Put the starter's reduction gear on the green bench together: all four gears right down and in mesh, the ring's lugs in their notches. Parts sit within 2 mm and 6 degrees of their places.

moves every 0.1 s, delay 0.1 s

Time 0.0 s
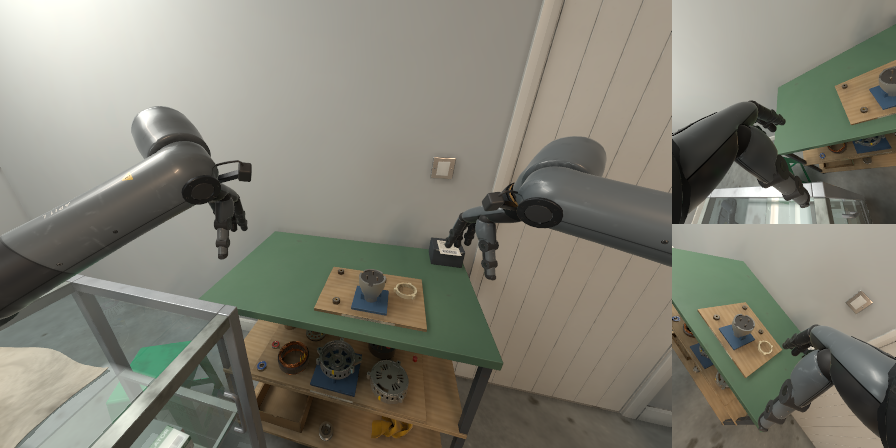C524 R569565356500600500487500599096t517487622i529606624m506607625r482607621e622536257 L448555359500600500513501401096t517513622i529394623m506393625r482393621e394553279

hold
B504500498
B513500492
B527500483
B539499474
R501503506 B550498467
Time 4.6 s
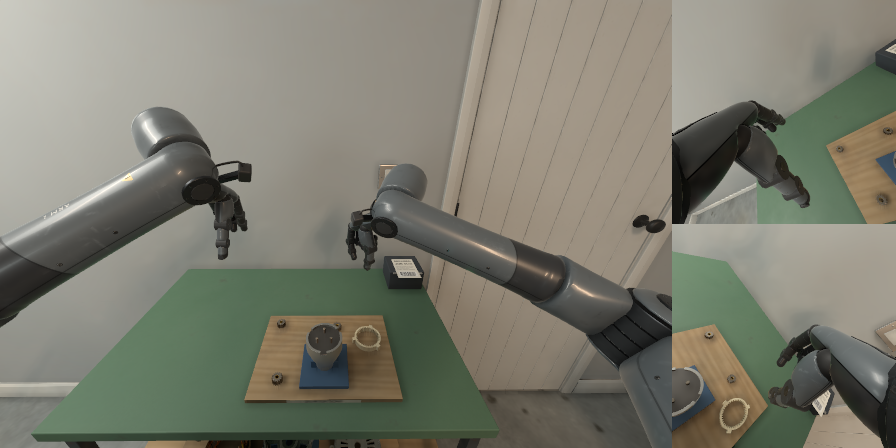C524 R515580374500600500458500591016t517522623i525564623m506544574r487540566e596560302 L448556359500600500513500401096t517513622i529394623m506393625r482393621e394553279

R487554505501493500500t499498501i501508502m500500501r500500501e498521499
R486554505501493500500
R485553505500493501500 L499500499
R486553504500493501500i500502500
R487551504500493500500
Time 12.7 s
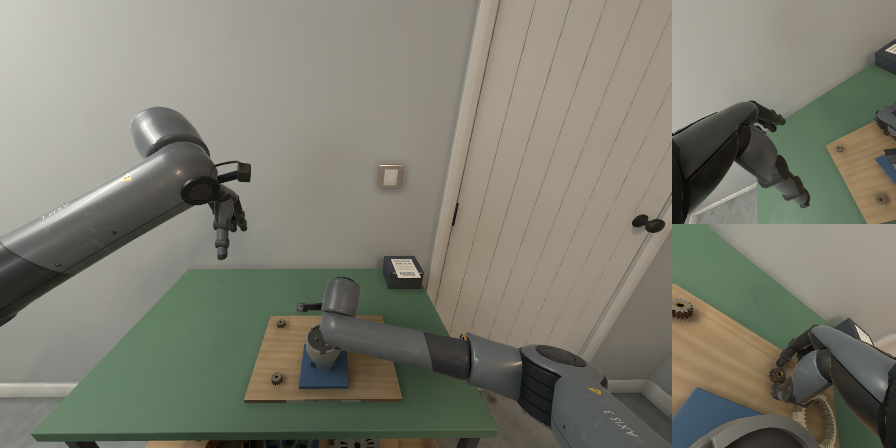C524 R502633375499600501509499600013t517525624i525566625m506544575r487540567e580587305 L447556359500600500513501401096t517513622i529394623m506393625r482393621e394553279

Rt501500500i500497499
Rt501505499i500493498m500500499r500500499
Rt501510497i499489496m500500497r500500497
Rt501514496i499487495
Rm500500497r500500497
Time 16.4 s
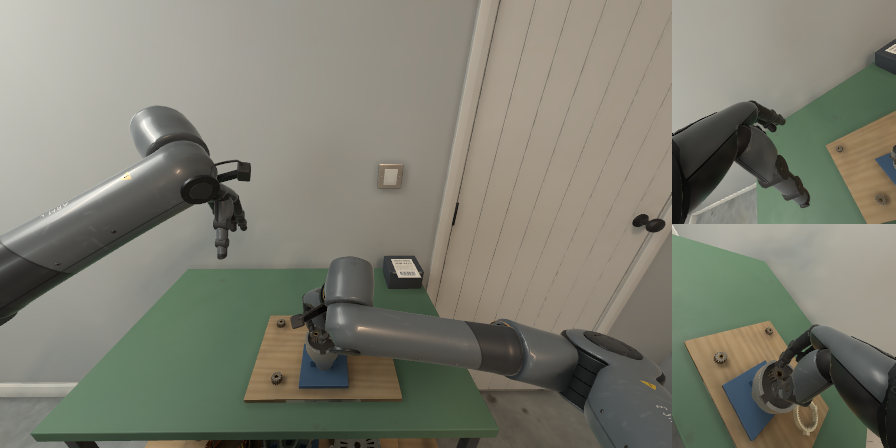C524 R491608347500600500454500589008t516528623i525562625m506544564r487542556e590578303 L447555359500600500513500401096t517513622i529394623m506393625r482393621e394553279

R500505500
R500504499t501507499i499493498
Rt500501500i500499500
Rt500499500i500501500
R500499500t500498500i500502500
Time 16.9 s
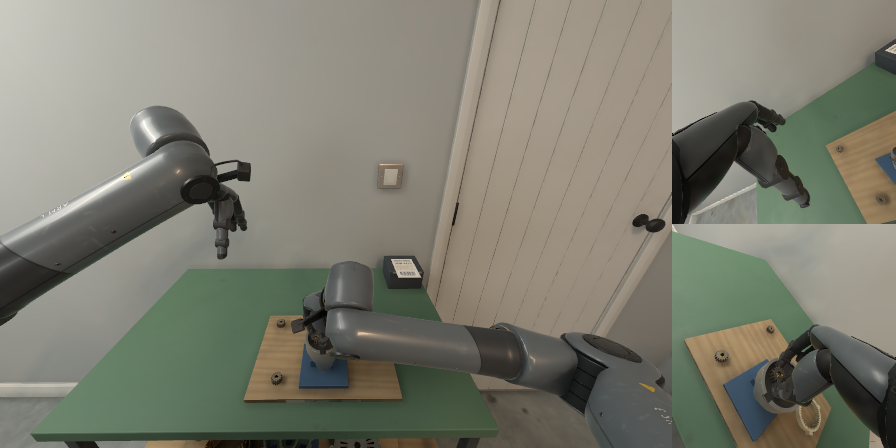C524 R491610346500600500454500589010t516527624i525563625m506544564r487542556e590580303 L447555359500600500513500401096t517513622i529394623m506393625r482393621e394553279

Ri500502500
Rt500497500i500502500
Ri500503500
Rt501499500i500503500m500500504r500499504
Rm500500506r500499505
Rm500501507r500500507
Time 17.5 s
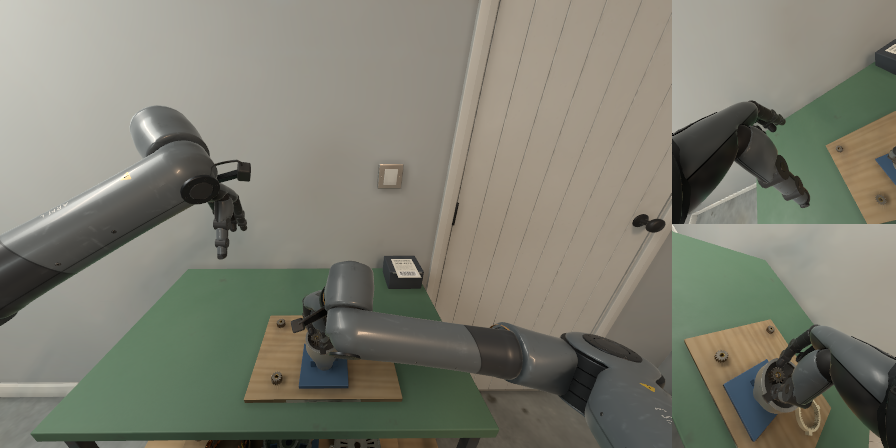C524 R491609347500600500454500589015t516524624i525567625m506544565r487542557e590579303 L447555359500600500513500401096t517513622i529394623m506393625r482393621e394553279

Rm500500506r500499505
Rr500499504
hold
hold
R500494500e501494501
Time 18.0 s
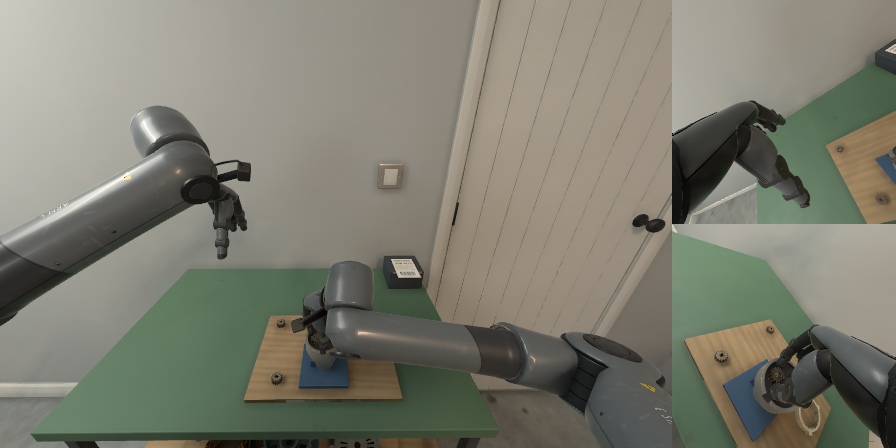C524 R491609347500600500454500589015t516524624i525568625m506544573r487540565e590579303 L447555359500600500513500401096t517513622i529394623m506393625r482393621e394553279

R499488501t500499500i500502500
R492486509500498500500t500497500i500503500m500500501r500500501
R483489520500497500500
R473492531500496500500m500500501r500500501
R467497538500495500500m500500501
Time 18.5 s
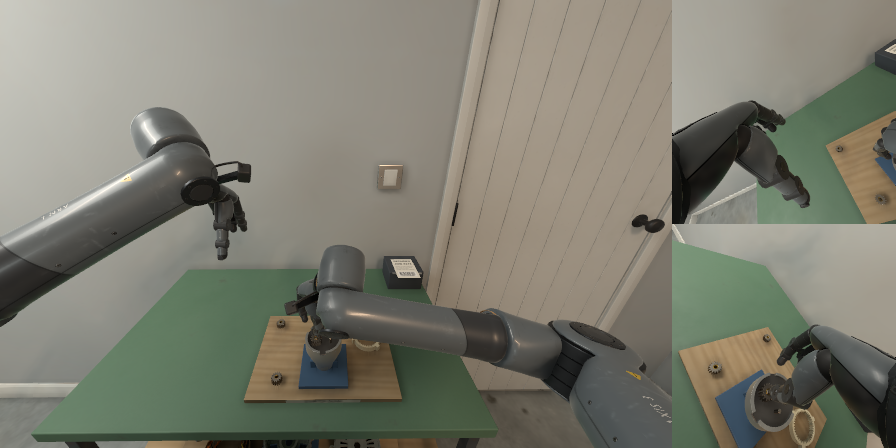C524 R486604353500600500451501587019t516522624i526570625m506544574r487540566e586577306 L447556359500600501513501401096t517513622i529394623m506393625r482393621e393553279

R466502540501494501500
R467509538501493501500
R471521534501494501500
R474531530501494501500
R478540526501494500500e472508501
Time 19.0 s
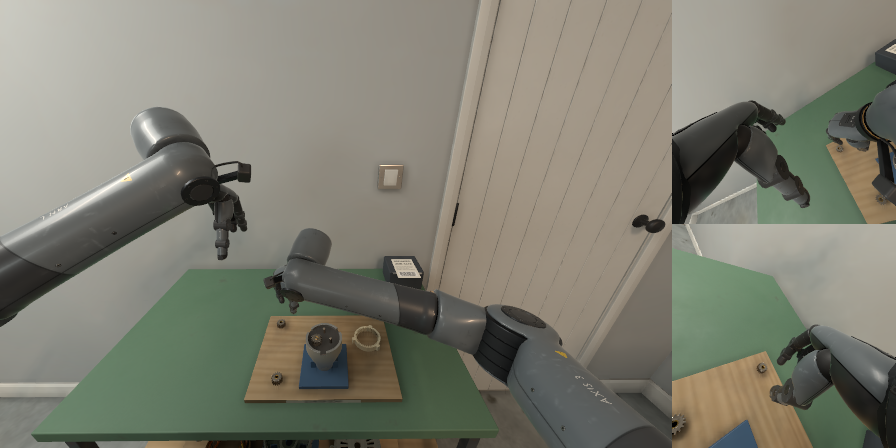C524 R469610372500600499442501581019t516521624i526571625m506544575r487540566e566575312 L447556359500600500513501401096t517513622i529394623m506393625r482393621e394553279

R482541522501494500500e475509499
R489535514501496501500e483510498
R495526507
R499514502
hold
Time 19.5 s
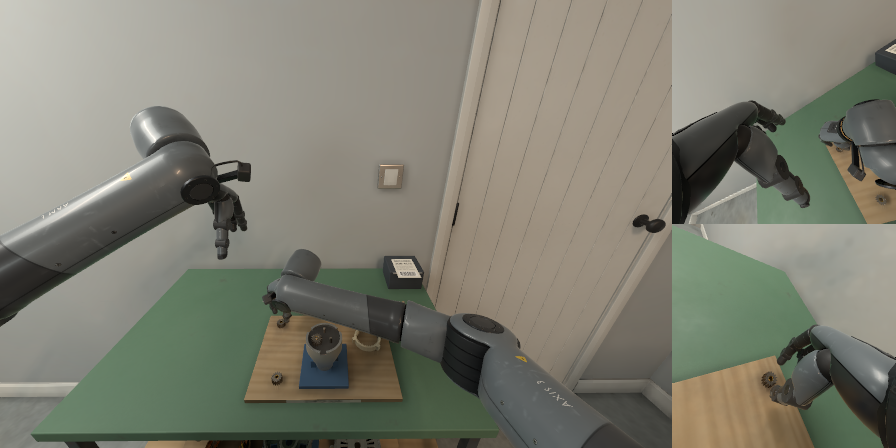C524 R462627380500600499436501577019t516521624i526571625m506544575r487540566e554579312 L447556359500600500513500401096t517513622i529394623m506393625r482393621e394553279

hold
hold
hold
R500506499
R500512498
R500514498
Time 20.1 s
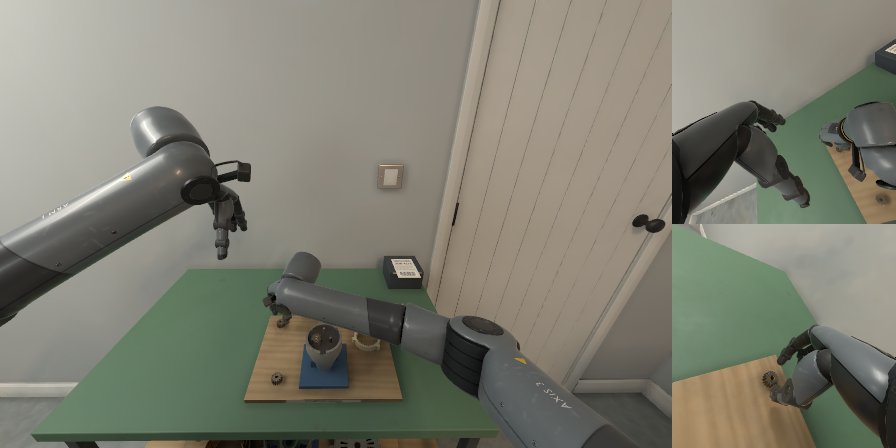C524 R462628380500600500436500577019t516521624i526571625m506544575r487540566e554581312 L447556359500600500513500401096t517513622i529394623m506393625r482393621e394553279

R500511499
R500507499
hold
hold
Rt501503500i500495500
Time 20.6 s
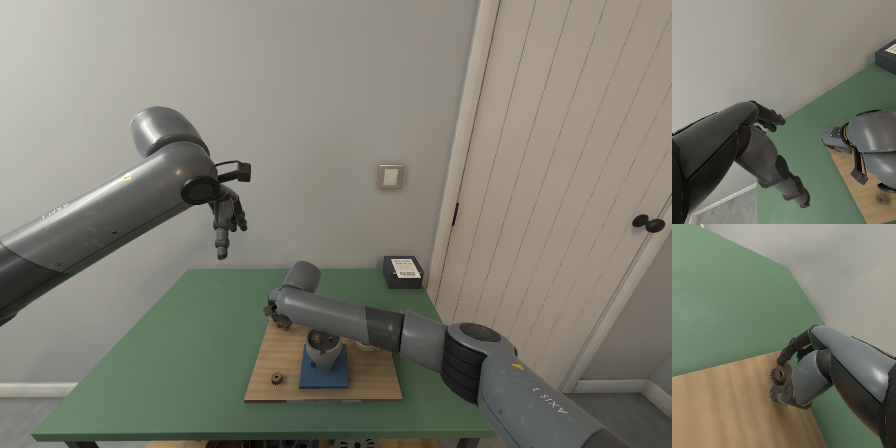C524 R462633379500600500436500577019t516521624i526571625m506544575r487540566e554583311 L447555359500600500513500401096t517513622i529394623m506393625r482393621e394553279

Rt500505500i499493500
Rt500505500i499493500
Rt500505500i499493499
Rt500504500i499493499
Rt501502500i500496499
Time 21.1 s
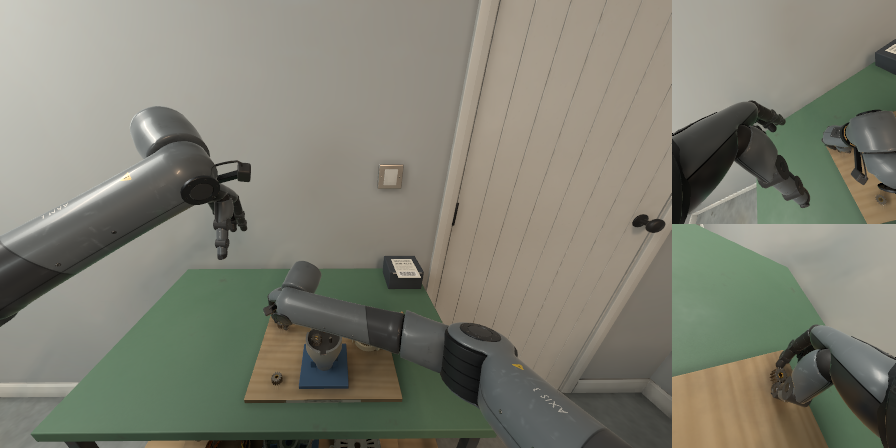C524 R462633379500600500436500577011t516526624i525563625m506544575r487540566e554583311 L447555359500600500513500401096t517513622i529394623m506393625r482393621e394553279

Rt501507498i499492497m500500498r500500499
Rt502512497i499488496m500500497r500500497
Rt502514496i499488496
Ri499487496m500500497r500500497
Rm500500497r500500497
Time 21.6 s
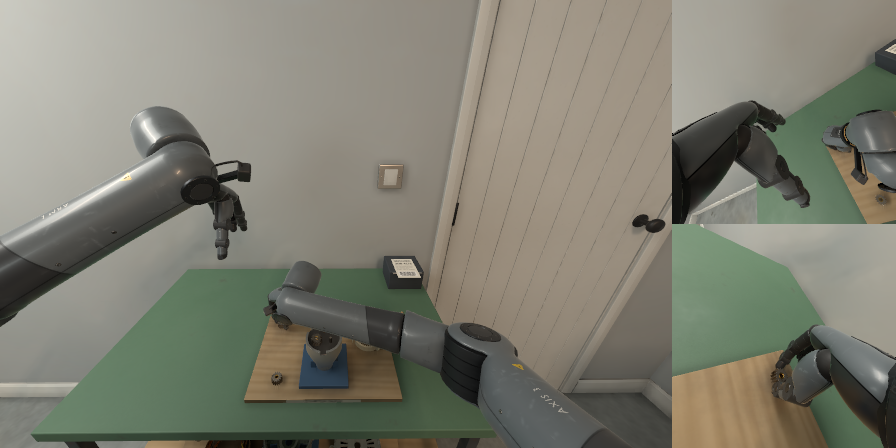C524 R462633379500600500436500577008t516527623i525561625m506544572r487540564e554583311 L447556359500600500513500401096t517513622i529394623m506393625r482393621e394553279

Rm500500497
Rm500500497r500500497
hold
R500502500m500500497r500501497
R500504500
Rm500500497r500501498
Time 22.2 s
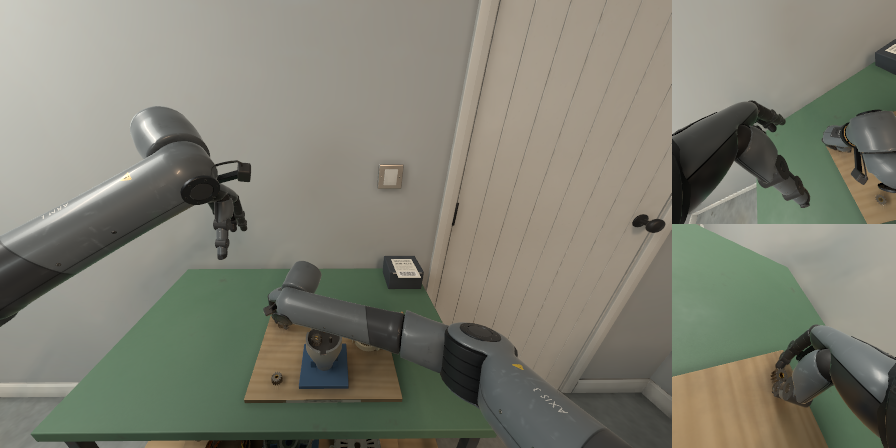C524 R462633379500600500436500577008t515528623i525561625m506544567r487540559e554583311 L447555359500600500513500401096t517513622i529394623m506393625r482393621e394553279

hold
hold
R501498500m500501499r500501499
R501491499
R503481498500498500500
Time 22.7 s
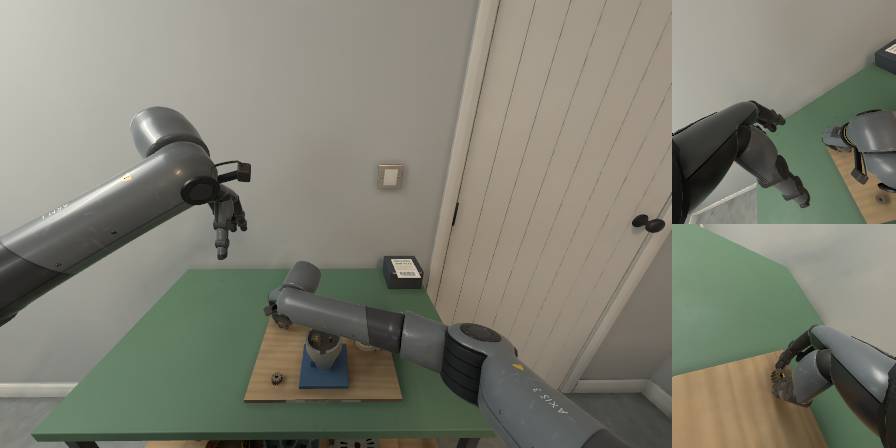C524 R462633379500600500436500577009t515527623i525561625m506544564r487542557e554583311 L447556359500600500513500401096t517513622i529394623m506393625r482393621e394553279

R505473495500495500500
R508464492500493500500
R511457490500492500500
R513454489500491500500e520478504
R515455487499490500500
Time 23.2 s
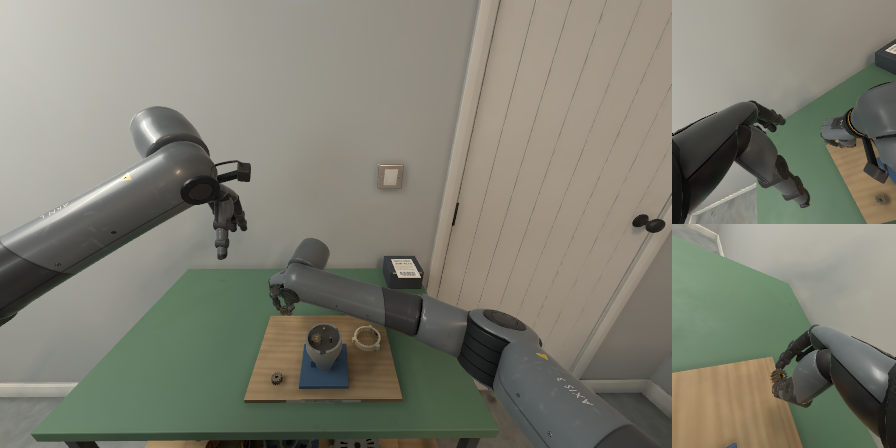C524 R466615376500600501428499570009t515527623i525561625m506545564r486542557e560578312 L447556359500600500513500401096t517513622i529394623m506393625r482393621e394553279

R521463482499490500500
R528473476499489500500
R534486471499489499500
R537498469499490499500
R536507469499491500500
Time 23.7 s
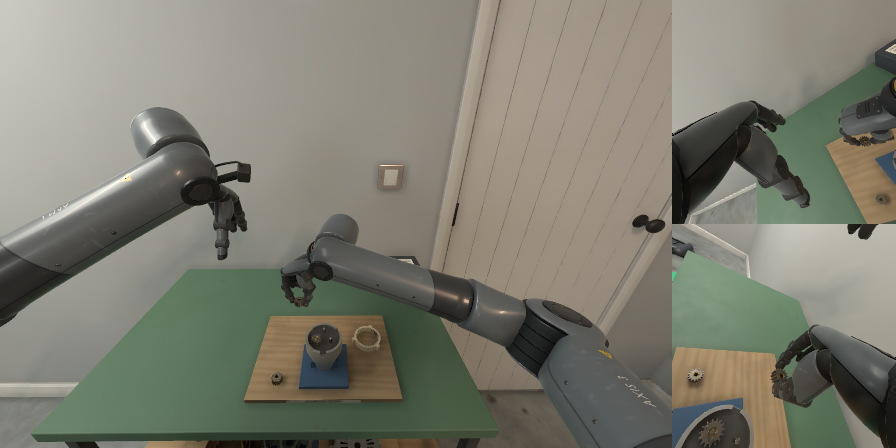C524 R480601364500600501416500555009t515527623i525561625m506545564r486542557e577571311 L447556359500600500513500401096t517513622i529394623m506393625r482393621e394553279

R533512471499492500500t504513497
R525512478499494500500
R517510486499496500500
R508506493
hold
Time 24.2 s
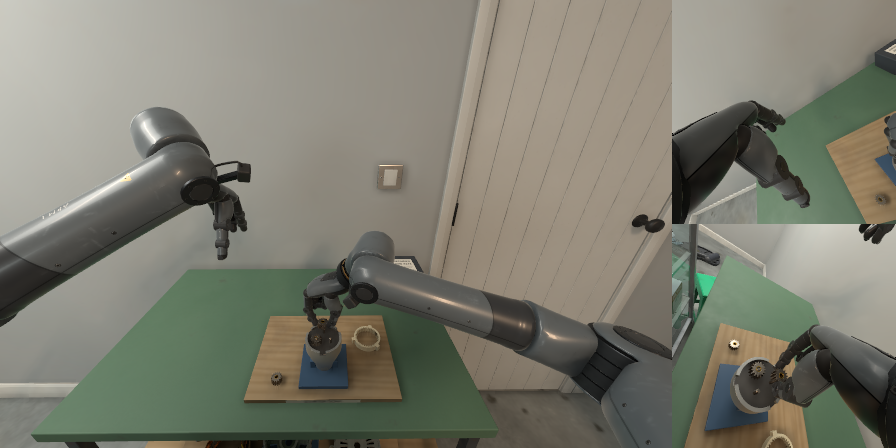C524 R494606353499600500411499545009t516527623i525561625m506545564r486542557e594574302 L447556359500600500513500401096t517513622i529394623m506393625r482393621e394553279

hold
hold
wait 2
R500500500500499499500
R500501501500498500500
R500503501
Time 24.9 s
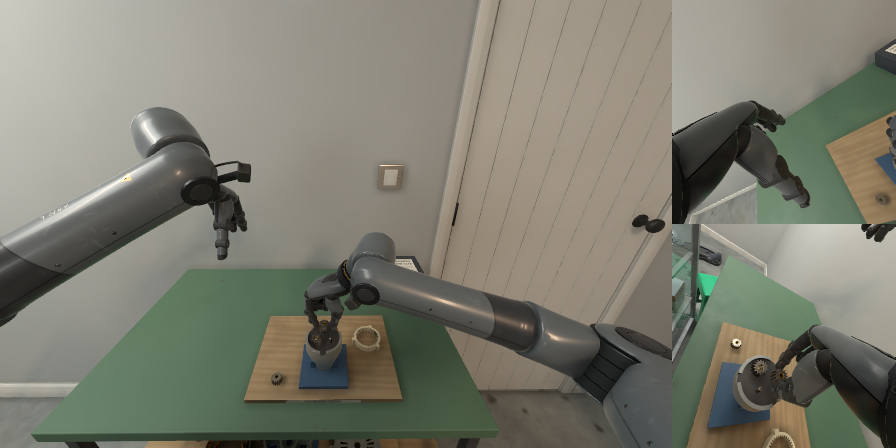C524 R494606353500600500411500545009t516527623i525561625m506545564r486542557e594574301 L447556359500600500513500401096t517513622i529394623m506393625r482393621e394553279

R500505500
R500505500
R500505500
R500505500
R500504500t503510498i499490497
